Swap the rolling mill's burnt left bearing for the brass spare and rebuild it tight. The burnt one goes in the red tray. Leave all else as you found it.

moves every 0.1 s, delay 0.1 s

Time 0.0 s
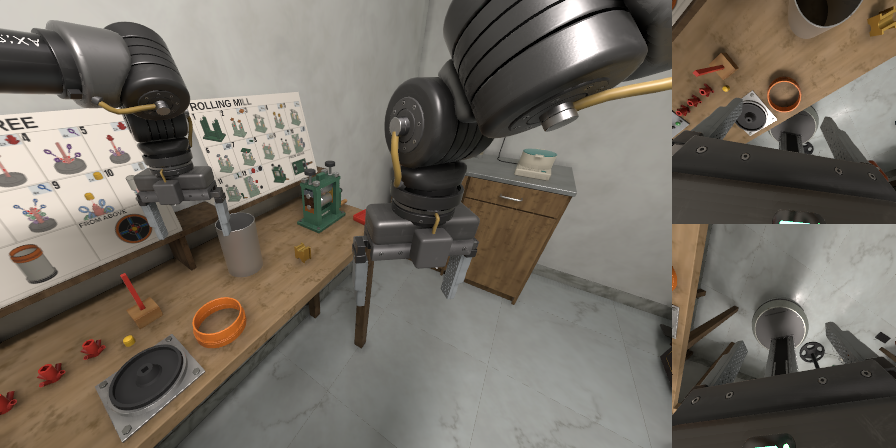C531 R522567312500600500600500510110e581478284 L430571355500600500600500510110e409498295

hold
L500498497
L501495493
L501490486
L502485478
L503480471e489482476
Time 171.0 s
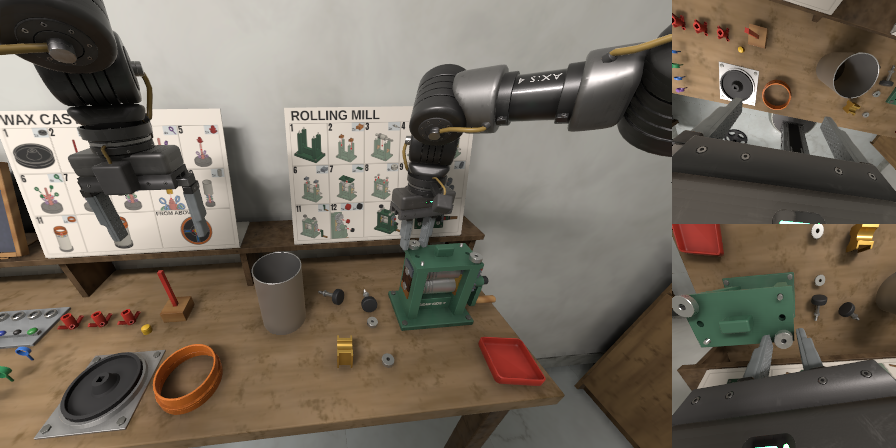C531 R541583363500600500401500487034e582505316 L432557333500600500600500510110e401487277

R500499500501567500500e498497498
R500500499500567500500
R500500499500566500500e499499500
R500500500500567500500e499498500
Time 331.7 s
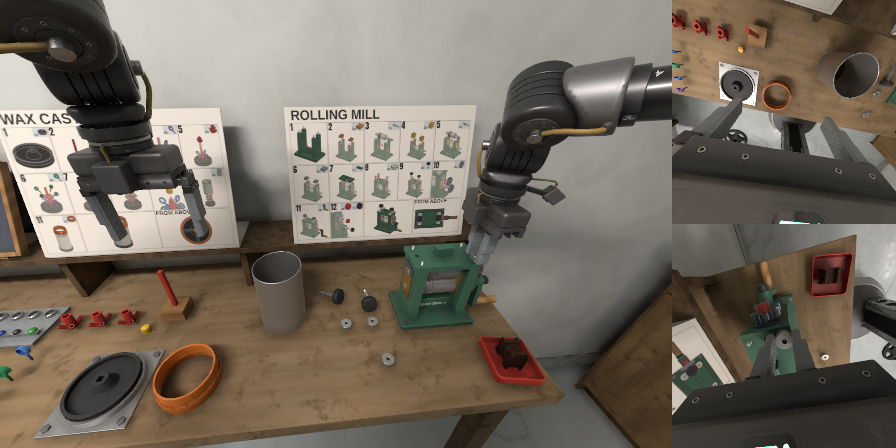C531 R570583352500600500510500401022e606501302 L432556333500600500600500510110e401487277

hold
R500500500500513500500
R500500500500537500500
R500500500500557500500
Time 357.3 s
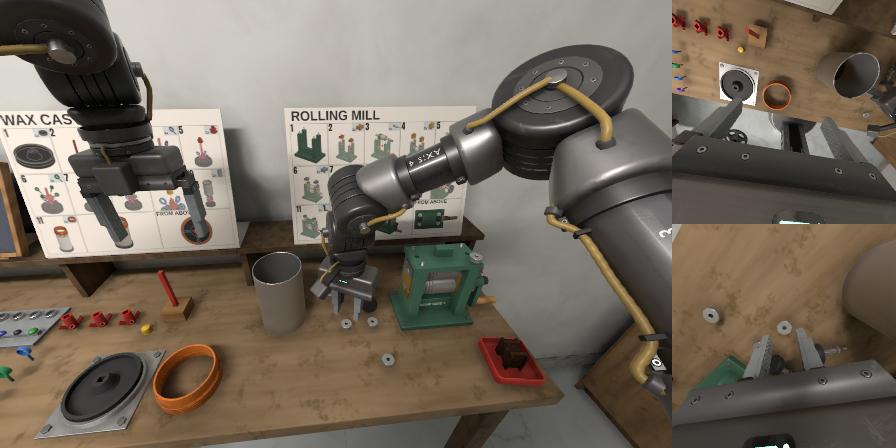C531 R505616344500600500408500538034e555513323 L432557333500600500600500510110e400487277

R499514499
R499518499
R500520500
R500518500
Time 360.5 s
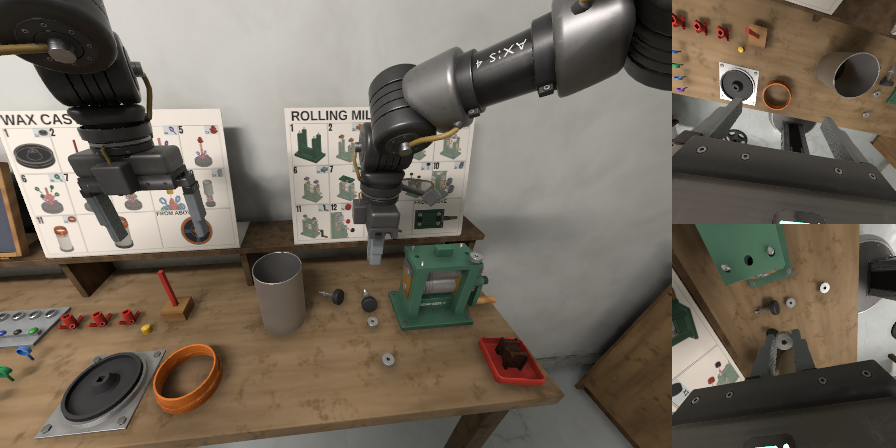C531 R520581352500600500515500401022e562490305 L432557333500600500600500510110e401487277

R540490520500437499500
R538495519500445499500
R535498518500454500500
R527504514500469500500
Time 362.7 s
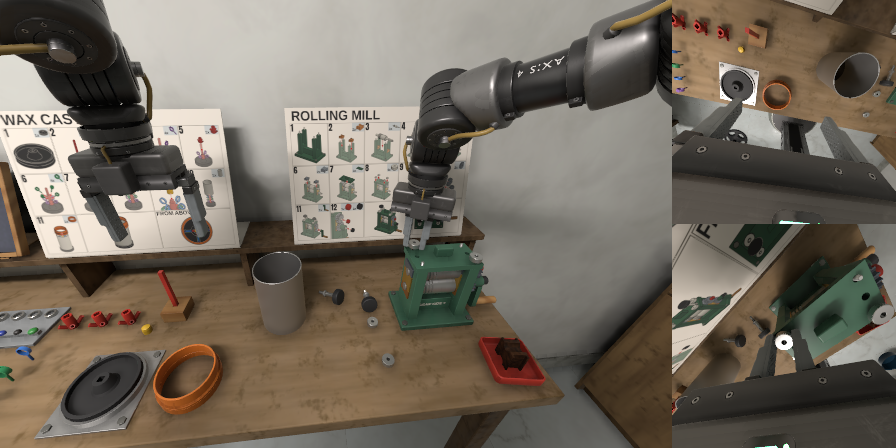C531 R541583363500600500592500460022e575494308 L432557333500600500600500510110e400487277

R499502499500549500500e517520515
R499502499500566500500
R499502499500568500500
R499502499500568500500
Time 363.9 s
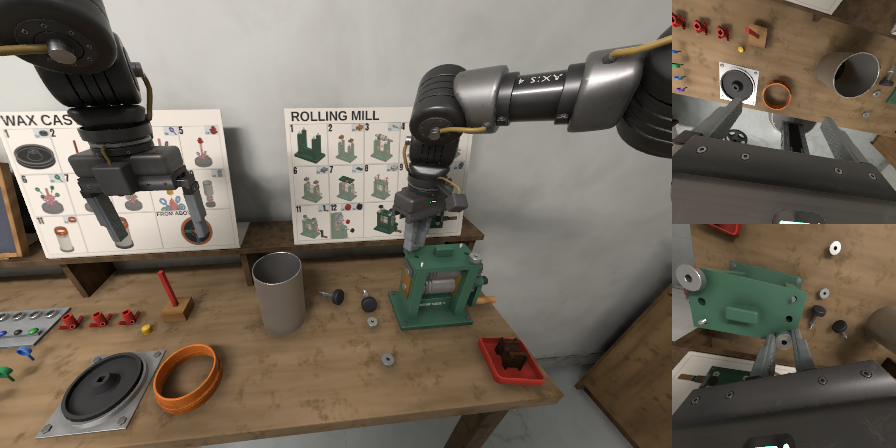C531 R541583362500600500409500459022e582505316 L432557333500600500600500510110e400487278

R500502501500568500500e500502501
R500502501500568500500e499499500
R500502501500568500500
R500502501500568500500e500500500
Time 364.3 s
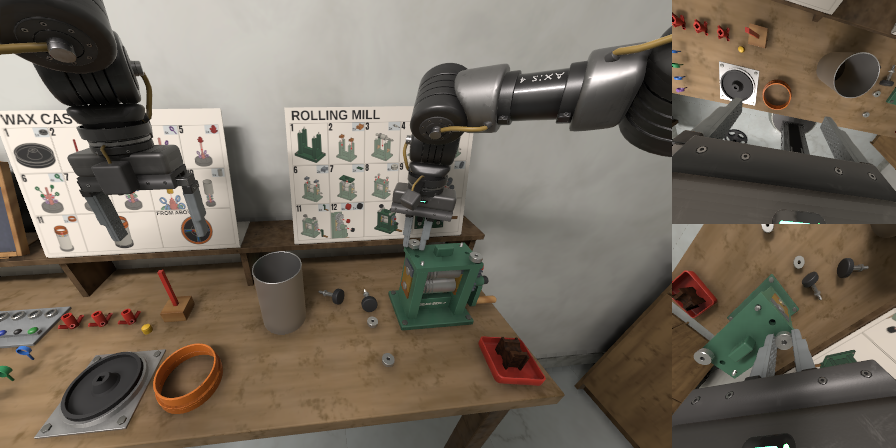C531 R541583362500600500411500546022e582504315 L432557333500600500600500510110e401487277

R501502501500568500500e500500500
R501502501500567500500e499498499
R501502501500568500500e500502502
R501502500500567500500e500501501
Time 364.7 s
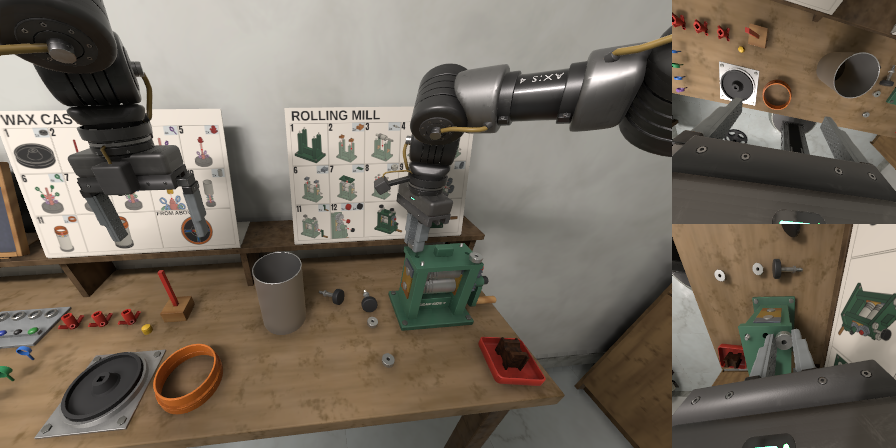C531 R541583363500600500481500598022e583504315 L432557333500600500600500510110e401487277

R501502500500568500500e499500500
R501502500500568500500e500500500
R501502500500568500500e500501501
R501502500500568500500e500502502
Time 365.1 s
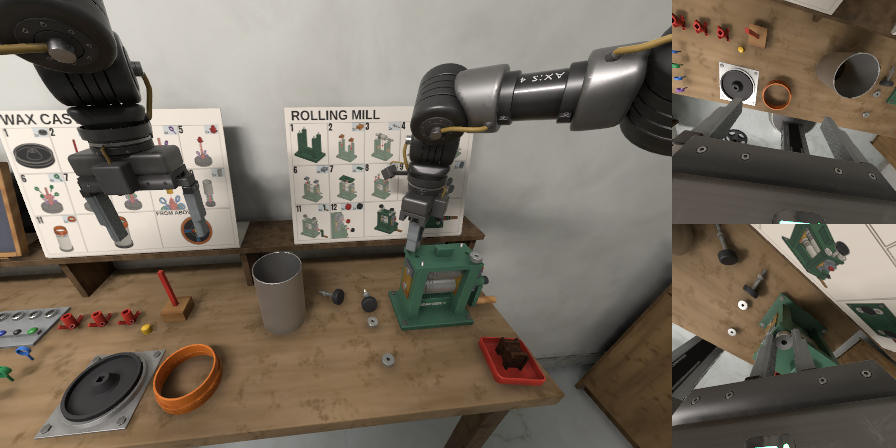C531 R541583363500600500565500576022e582504315 L432557333500600500600500510110e401487277

R501502499500564500500
R500502499500543500500
hold
hold
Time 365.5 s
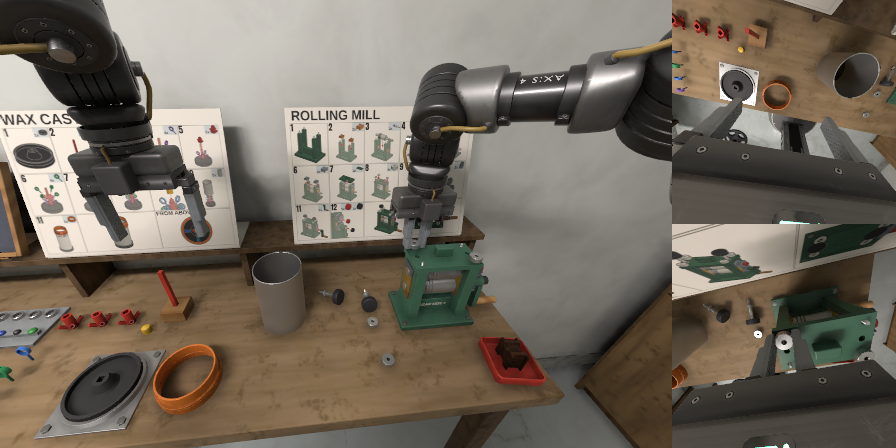C531 R541583363500600501600500508022e583506316 L432557333500600500600500510110e400487277

hold
R500502499499500500512
hold
hold
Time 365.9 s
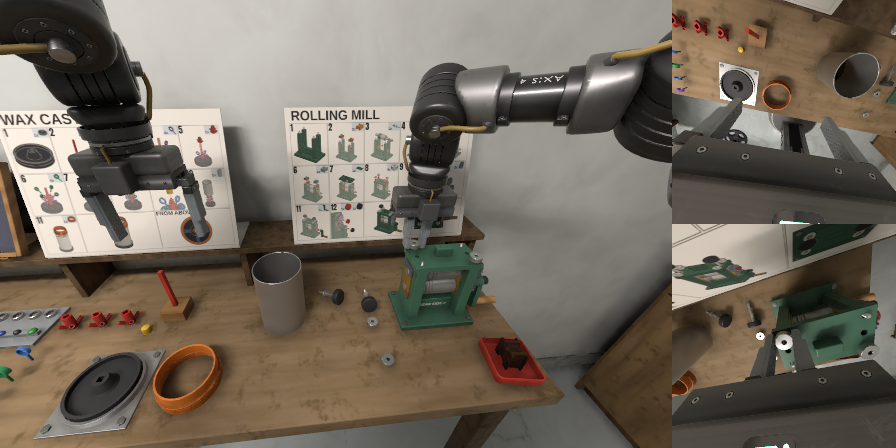C531 R541583363500600501600500504022e583506316 L432557333500600500600500510110e400487277

hold
R500499500500496500500
R500498500500475500500
R500498500500452500500e496489493
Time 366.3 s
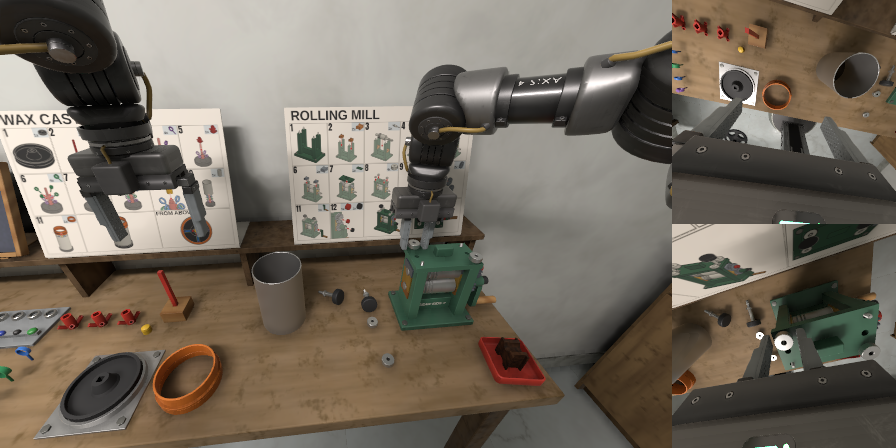C531 R541584362500600500600500505034e583506316 L432557333500600500600500510110e400487277

R500499499500438500500
R500499499500434500500
R500500500500433500500
R500499501500432500500
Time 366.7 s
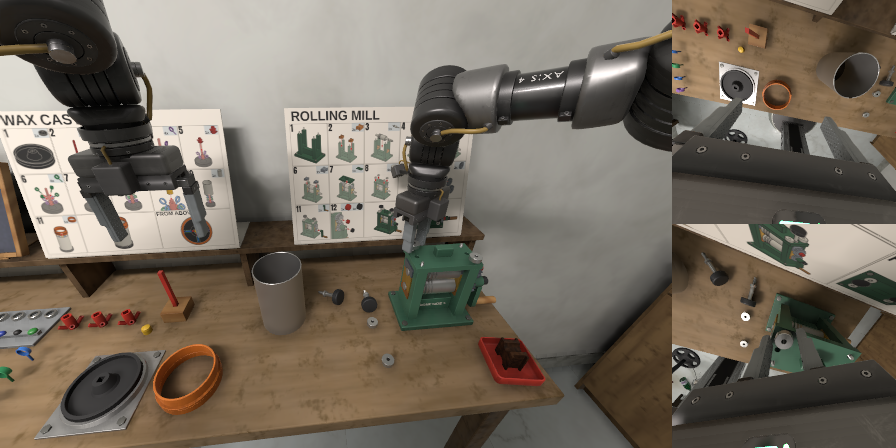C531 R541583362500600500563500578034e581502314 L432557333500600500600500510110e400487277

R500500500500433500500e500499499
R500500499500433500500
R500500500500433500500e502503501
R500500500500433500500e501502501
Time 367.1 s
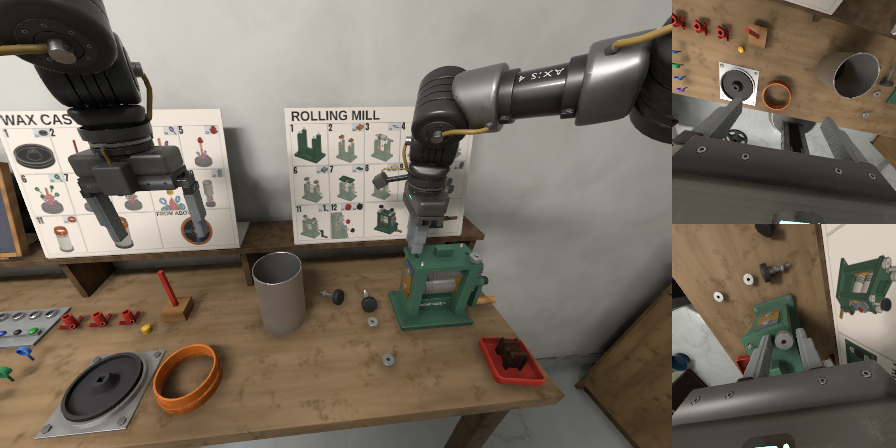C531 R541583362500600500489500599034e581501313 L432557333500600500600500510110e400487277

R500500500500433500500
R500500500500434500500e501500500
R500499500500433500500
R500499500500434500500e502502501
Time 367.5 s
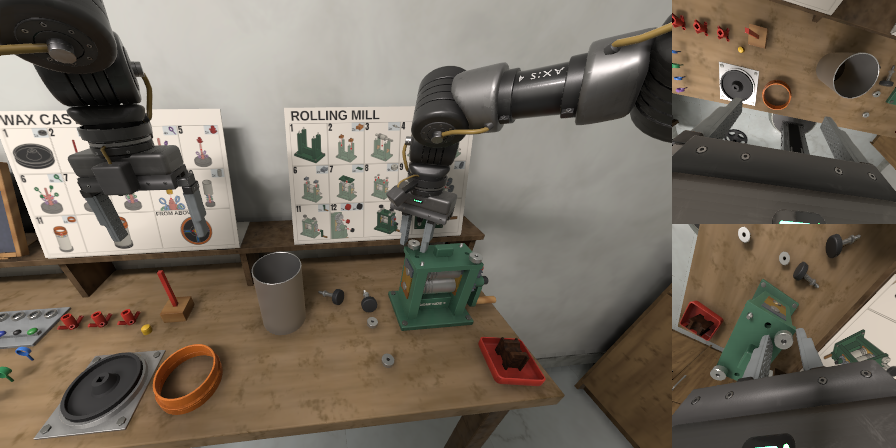C531 R541583362500600500415500553034e580501313 L432557333500600500600500510110e400487277

R500500500500433500500
R500500500500433500500e502501500
R500500500500433500500e502502501
R500500500500433500500
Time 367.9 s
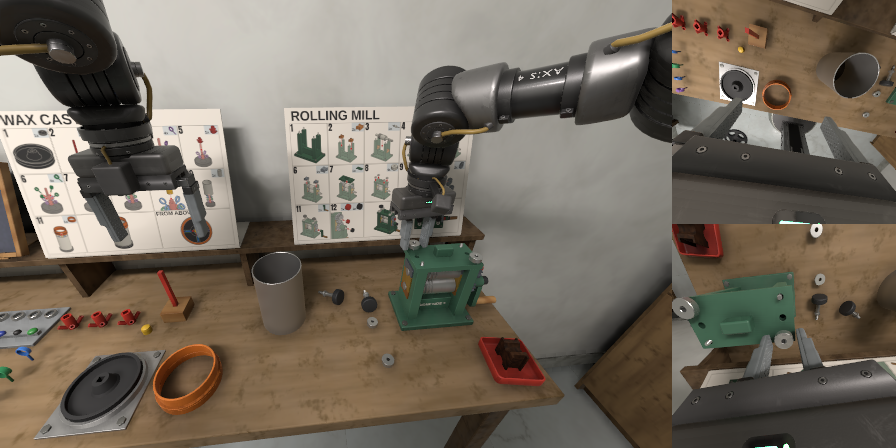C531 R541583363500600500406500467034e580501313 L432557333500600500600500510110e400487277

R500500500500433500500e501501500
R500500500500433500500
R500500499500433500500e502501500
R501500500500437500478e501500500
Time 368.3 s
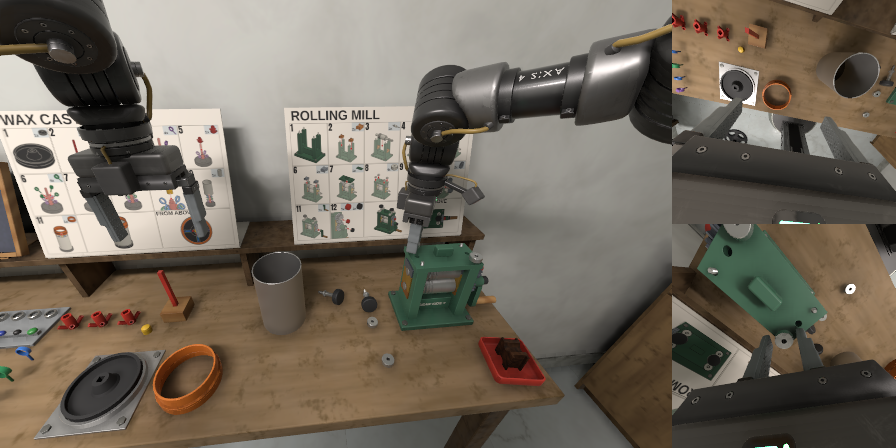C531 R541583363500600500478500402034e580501313 L432557333500600500600500510110e400487277

R500500500500458500500
R500500500500481500500
hold
R500500500500504500500
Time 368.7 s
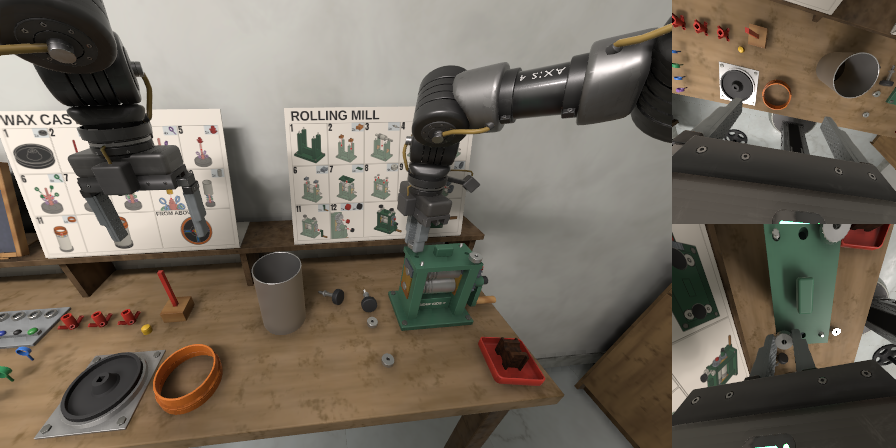C531 R541583363500600500526500404023e580501313 L432557333500600500600500510110e400487277

R500500500500525500500
R500500500500549500500
R500500500500563500500
R500500500500567500500e503506504
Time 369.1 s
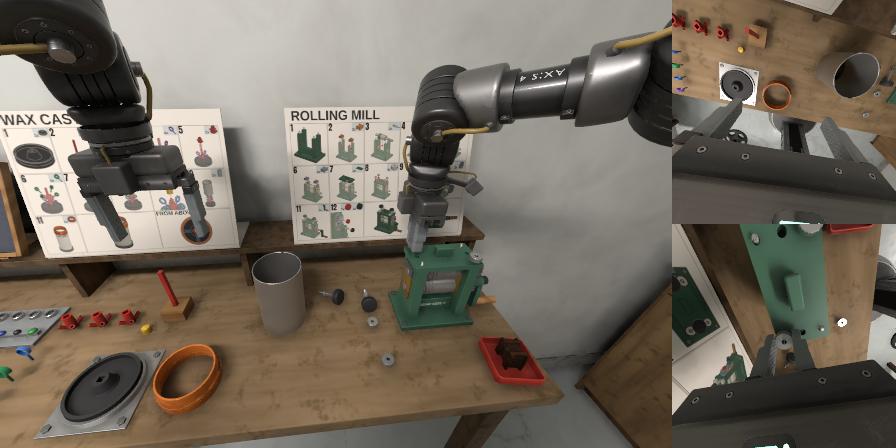C531 R541583362500600500497500400022e581502314 L432557333500600500600500510110e400487277

R500500500500567500500
R500500500500568500500e500500500
R500500500500567500500e500500500
R500500500500567500500e499498498
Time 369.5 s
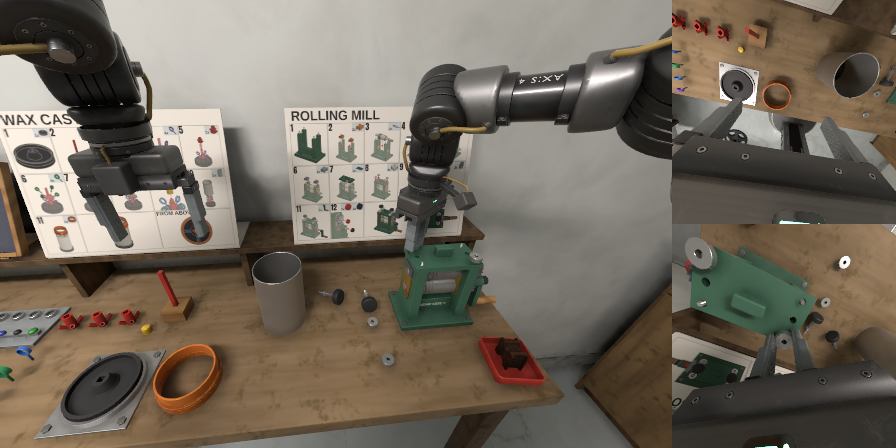C531 R541583362500600500420500440022e583505316 L432557333500600500600500510110e400487277

R500500500500567500500e500501501
R500500500500567500500e500500500
R500500501500567500500e500499499
R500500500500567500500e500499499
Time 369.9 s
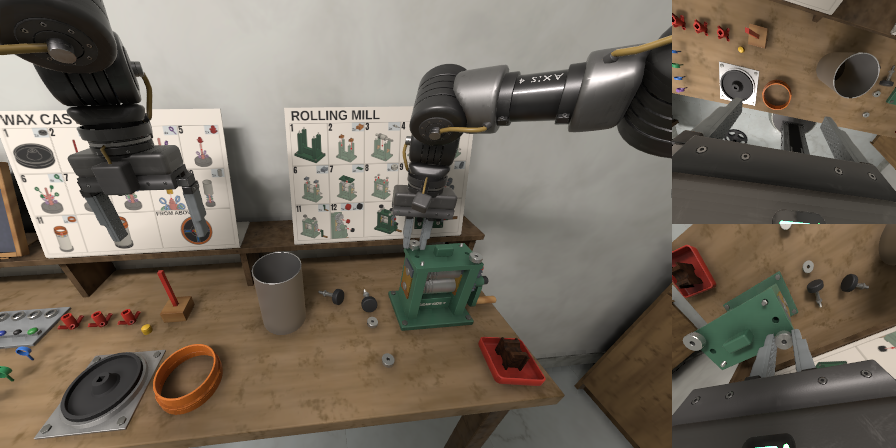C531 R541583362500600500407500536022e582504315 L432557333500600500600500510110e400487277

R500500500500567500500e501500500
R500500500500567500500e501501501
R500500500500567500500e500499499
R500500500500567500500
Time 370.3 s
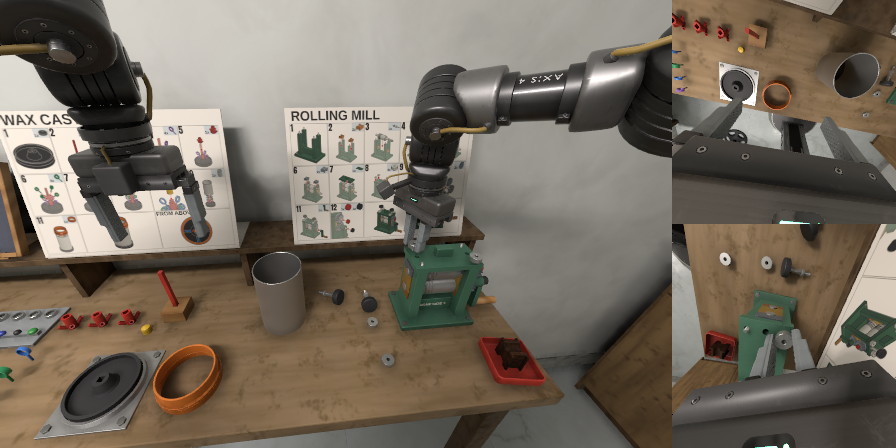C531 R541583362500600500460500592022e582505315 L432557333500600500600500510110e400487277

R500500500500567500500e500500500
R500500500500568500500e500500500
R500500500500567500500e498497498
R500500500500567500500
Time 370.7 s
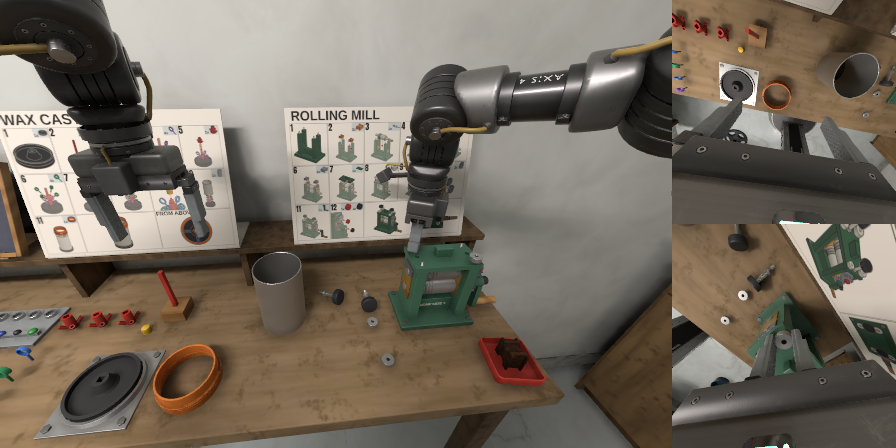C531 R541583362500600500547500588022e582505315 L432557333500600500600500510110e400487277

R500500500500566500500e500500500
R500500500500563500500
R500500500500542500500e500500500
hold
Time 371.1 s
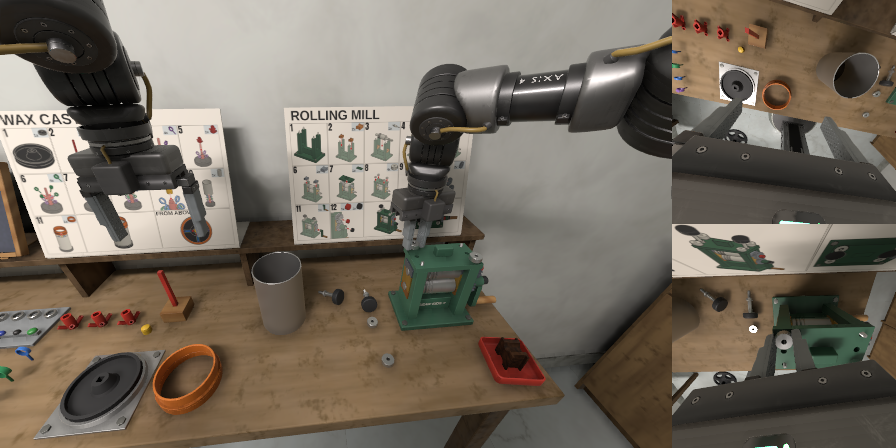C531 R541583363500600500598500520022e583505316 L432557333500600500600500510110e400487277

hold
R500500500500500500500
hold
R500500500500500500511
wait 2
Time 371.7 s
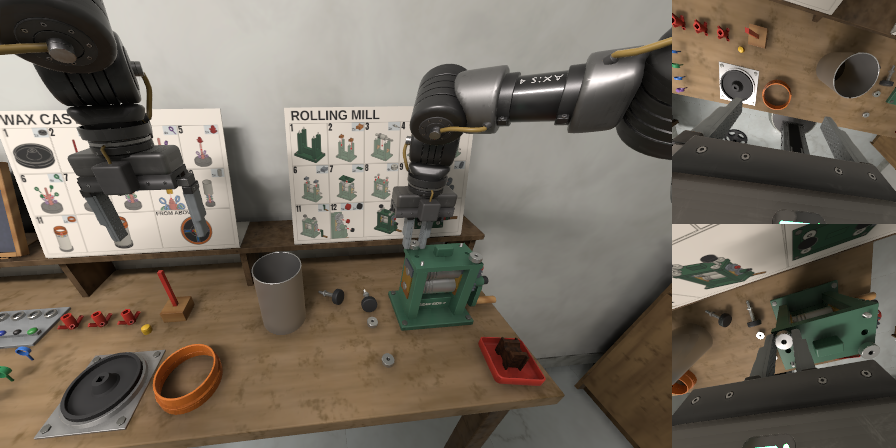C531 R541583363500600500600500504022e583505316 L432557333500600500600500510110e400487277

hold
hold
hold
R500500499500487500500
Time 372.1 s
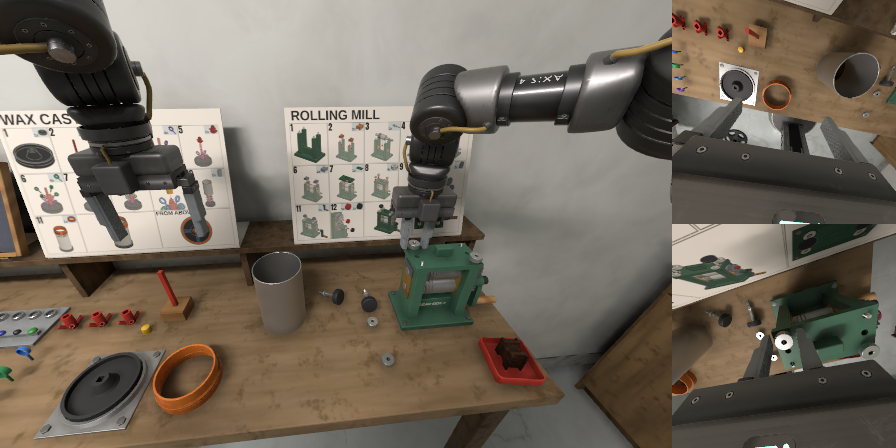C531 R541583363500600500600500504033e583505316 L432557333500600500600500510110e400487277

R500500500500463500500
R500499500500443500500e495490494
R500499500500435500500
R500499499500434500500
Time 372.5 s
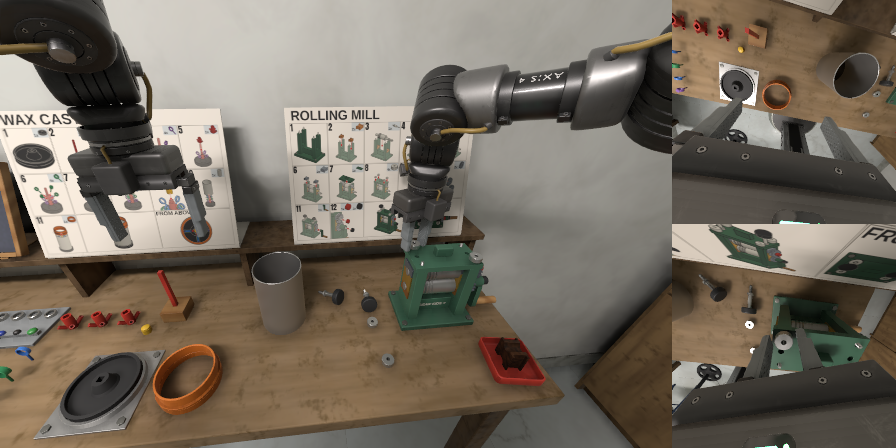C531 R541583363500600500585500553033e582504315 L432557333500600500600500510110e400487277

R500500500500433500500e498496497
R501500500500432500500e500500500
R500501500500433500500e501502501
R500500500500433500500e501501500
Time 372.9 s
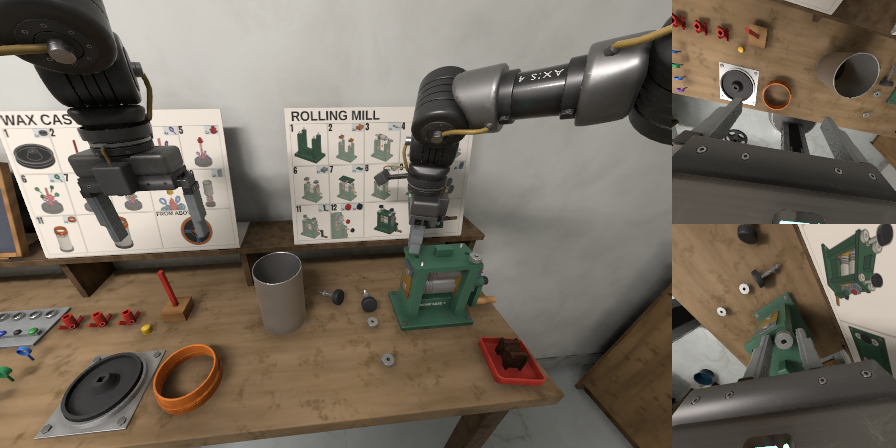C531 R541583363500600500511500599033e581501313 L432557333500600500600500510110e400487277

R500500500500433500500e500501500
R500499500500432500500
R500500500500433500500e501500500
R500500500501433500500
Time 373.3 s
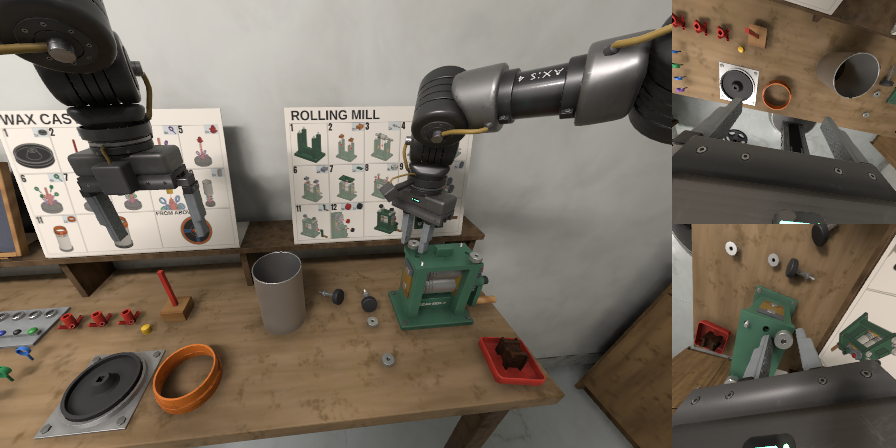C531 R541583363500600500429500570033e580501313 L432557333500600500600500510110e400487277

R500500500500433500500e502502501
R500500500500434500500e501502500
R500500499500433500500
R500500500500433500500e501500500
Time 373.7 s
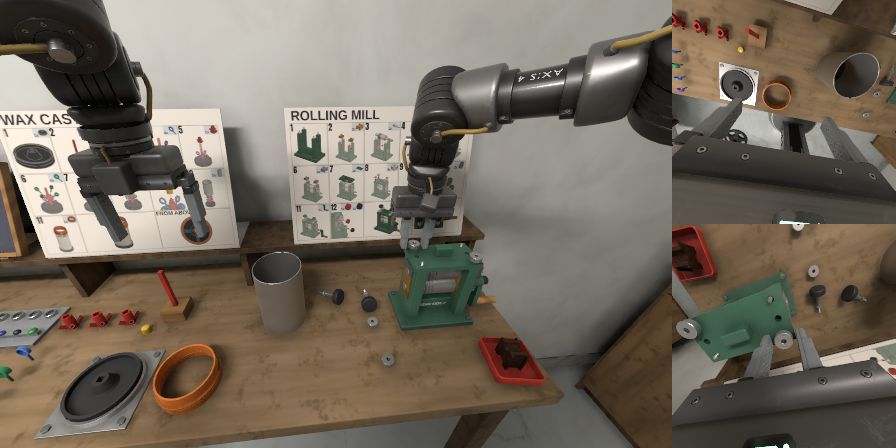C531 R541583363500600500401500489033e581501313 L432557333500600500600500510110e400487277

R500499499500433500500
R500499500500433500500e502502502
R500500500500433500500
R500500500500433500500e501502501
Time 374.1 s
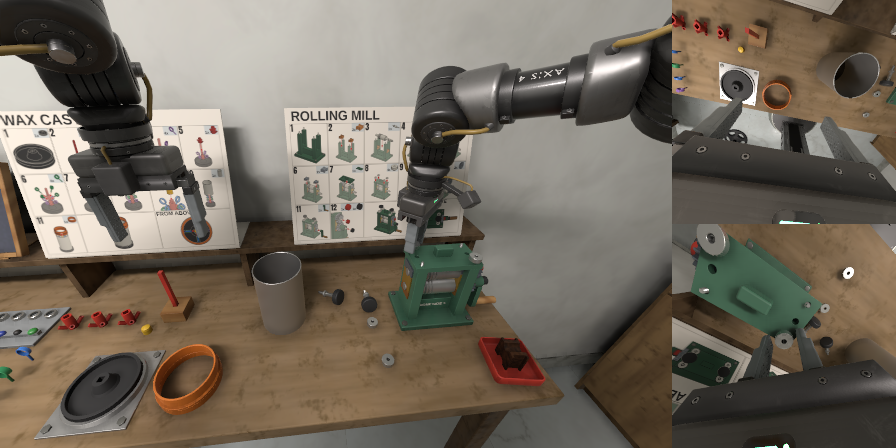C531 R541583362500600500447500415033e581501313 L432557333500600500600500510110e400487277

R500500500500433500500e501502501
R500500500500446500478
R500500500500470500500
hold
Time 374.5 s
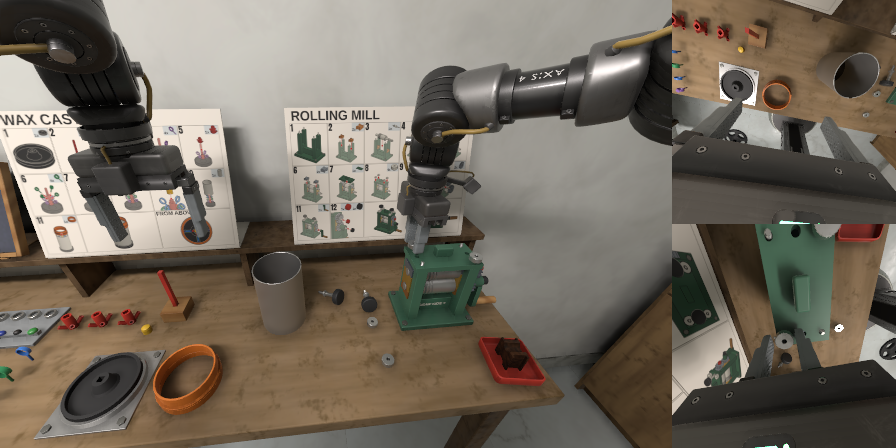C531 R541583363500600500524500403024e581502313 L432557333500600500600500510110e400487277

hold
R500500500500514500500
R500500500500537500500
R500500500500557500500
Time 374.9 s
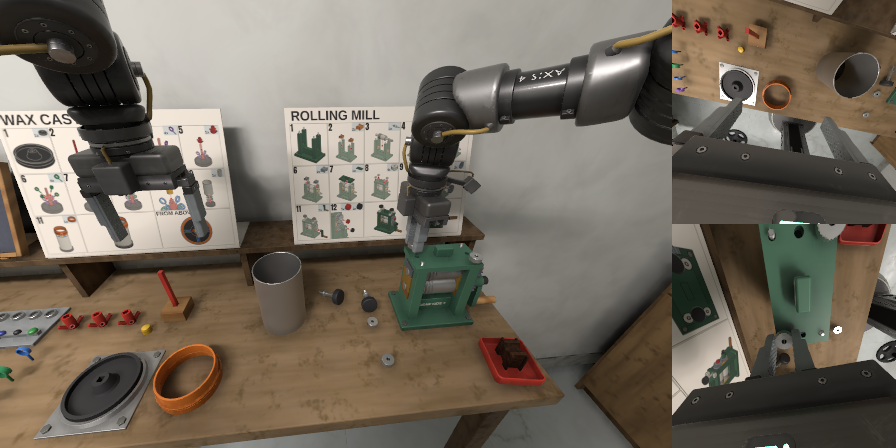C531 R541583362500600500516500401022e581501313 L432557333500600500600500510110e400487277

R500500500500565500500e505509505
R500500500500567500500e503505503
R500500500500567500500e500500500
R500500500500567500500
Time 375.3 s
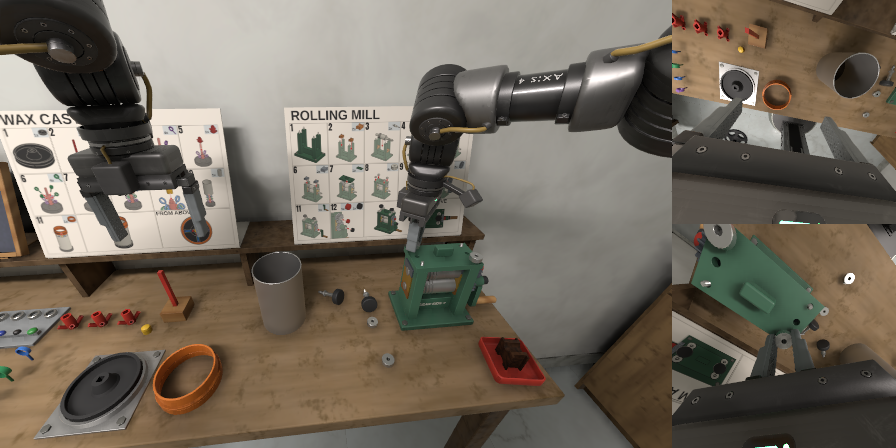C531 R541584363500600500427500431021e582505315 L432557333500600500600500510110e400487277

R500500500500567500500e500500499
R500500500500567500500e500500499
R500500500500566500500e499497498
R500500500500567500500
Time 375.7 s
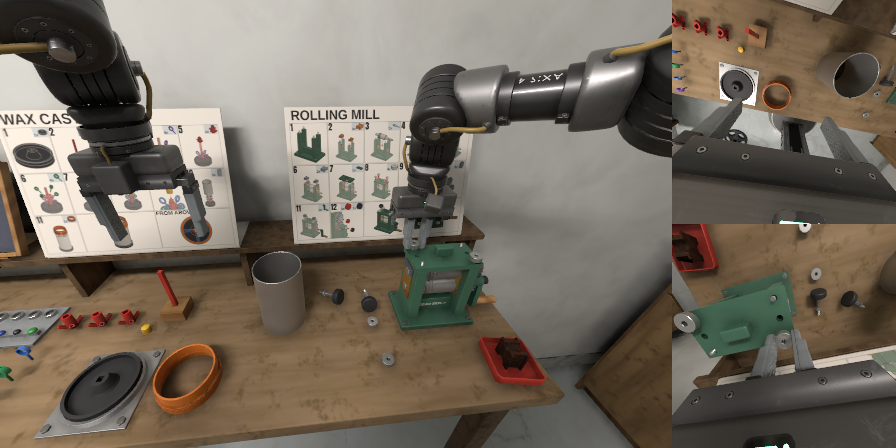C531 R541583363500600500400500503021e582504315 L432557333500600500600500510110e400487277

R500500500500567500500e501500500
R500500500500567500500e499498499
R500500500500567500500e499498499
R500500500500567500500e500500500
